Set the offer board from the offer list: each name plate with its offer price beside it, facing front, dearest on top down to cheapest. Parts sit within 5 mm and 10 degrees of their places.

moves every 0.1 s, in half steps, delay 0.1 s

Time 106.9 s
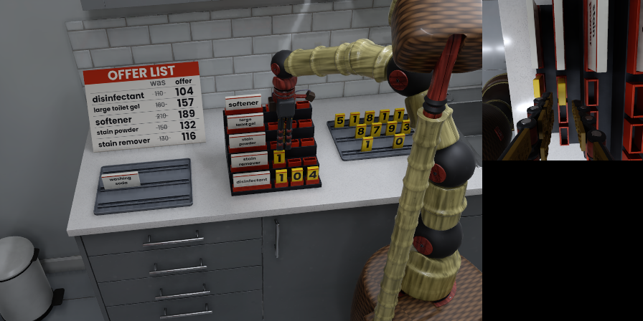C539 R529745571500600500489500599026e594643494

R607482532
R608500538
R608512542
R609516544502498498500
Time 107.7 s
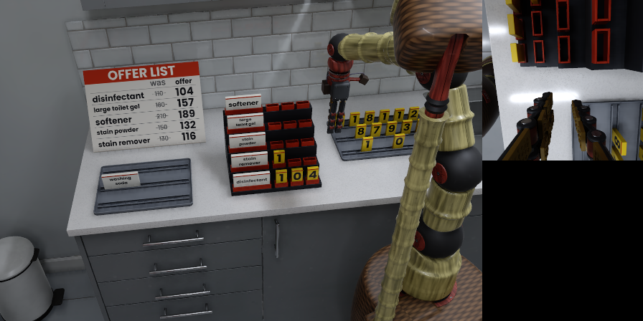C539 R572743586499600500488500599026e608641493

R601528553
R597536549
R586544544
R572548538
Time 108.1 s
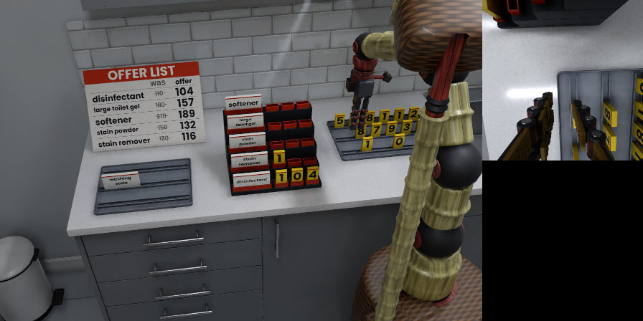C539 R593749597499600500488500599026e612643501

R553550527
R534548519
R519538508
R508524503
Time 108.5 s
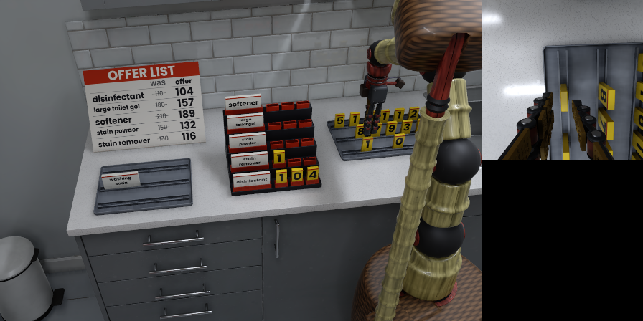C539 R604759604499600499488500599026e614646509

R502512498
R500504498
hold
hold
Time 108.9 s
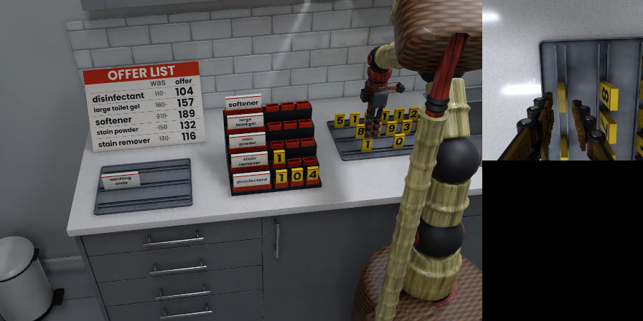C539 R606763604500600500488500599026e614647510

hold
hold
R498496496
hold
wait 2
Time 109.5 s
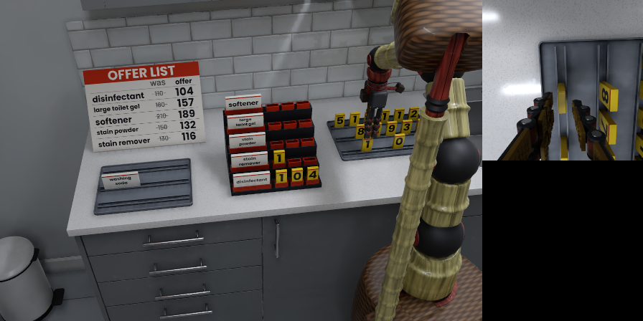C539 R605763604500600500488500599026e614647510

R500506496500502500500
R500516496
R500528496
R500536498
R500536498
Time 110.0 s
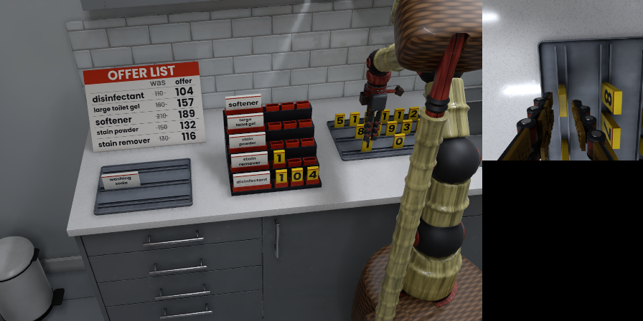C539 R605767604500600500489500599026e614648511

R500530498
R500518498
R500510498
R500502498
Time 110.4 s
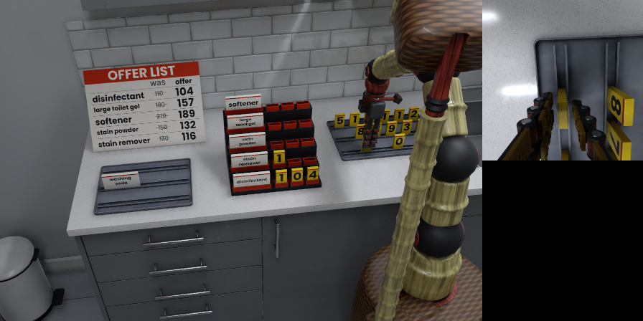C539 R605774604500600500489500599026e614650514

hold
R502498498500502500474
hold
R500498498500500500500
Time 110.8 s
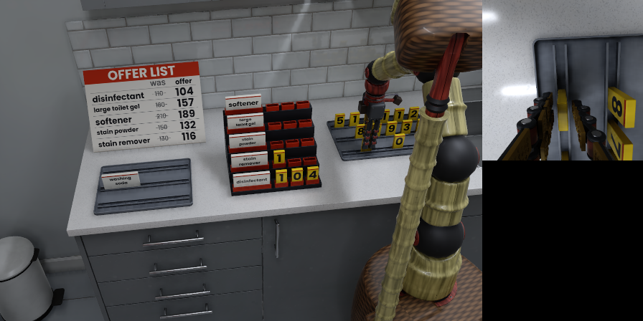C539 R605775604500600500490500599026e614650515

hold
hold
hold
hold
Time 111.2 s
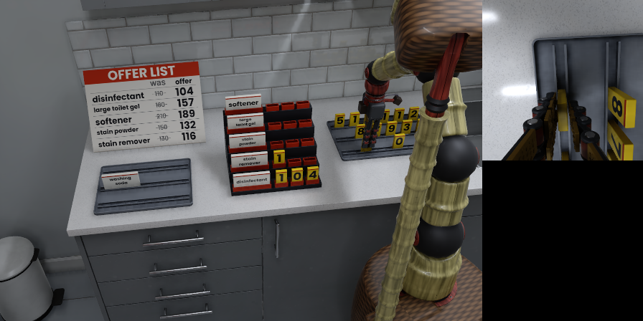C539 R605775604500600500490500599012e614651515

hold
R500494498
R500486498
R500472498
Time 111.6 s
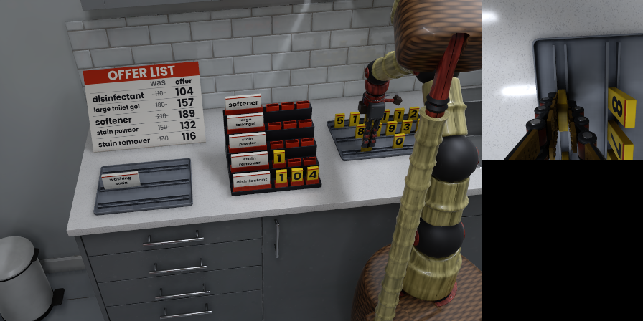C539 R605775604500600500490500599011e614650515

R498450496
R489430491
R468418481
R445416469
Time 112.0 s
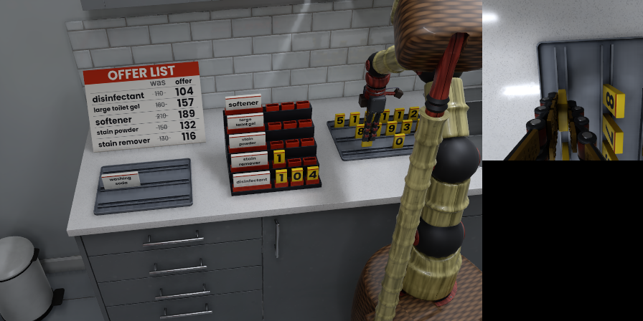C539 R604766604500600500490500599011e614648510

R426422463
R416432458
R411444454
R407452452
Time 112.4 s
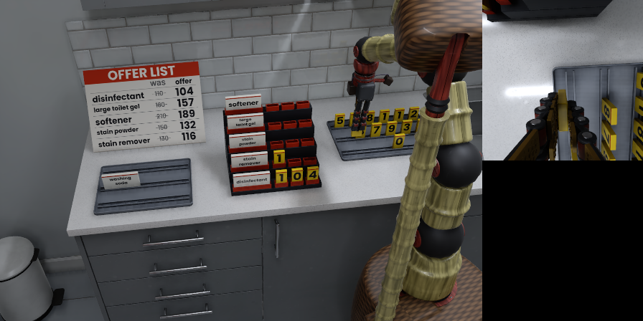C539 R590750597501600501490499599011e611643500

R405458451
R403464449498498502500
R401472449
R401480449
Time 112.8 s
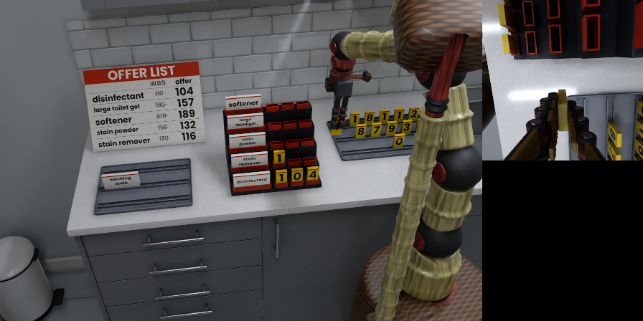C539 R570741587501600501489499599011e607641493

R401492449
R405506451
R418522457
R432532464
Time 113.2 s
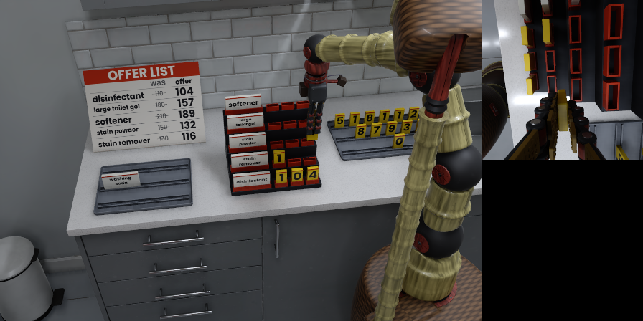C539 R549740577501600501489499599011e603641491

R454538476
R472538484
R489530491
R497518494
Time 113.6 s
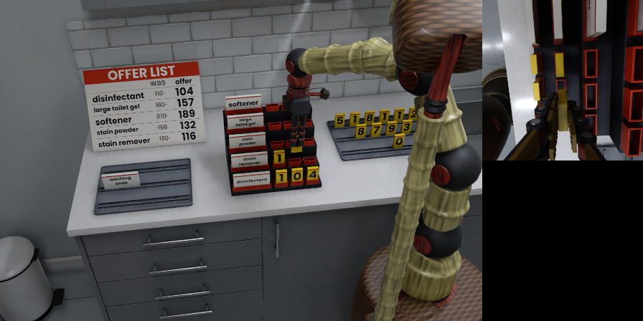C539 R538747572501600500489500599011e598642493

R502506498
hold
hold
R502498500
